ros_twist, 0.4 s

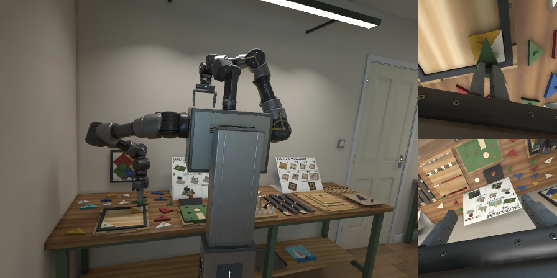R 381 65 1452, 0 0 -100, 0 100 0, 110. L 314 406 887, 1 0 -100, 96 -30 1, 10. Base. Camera -903 260 1434, 97 -18 -14, -17 -98 8

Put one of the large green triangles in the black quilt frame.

right_twist: {linear: {x: 0.000, y: 0.000, z: 0.000}, angular: {x: 0.00, y: 0.00, z: 0.00}}
right_gripper: {position: 0.110}
left_twist: {linear: {x: -0.115, y: 0.106, z: -0.004}, angular: {x: 0.00, y: 0.02, z: 1.90}}
left_gripper: {position: 0.000}
cmd_vel: {linear: {x: 0.000, y: 0.000}, angular: {z: 0.000}}
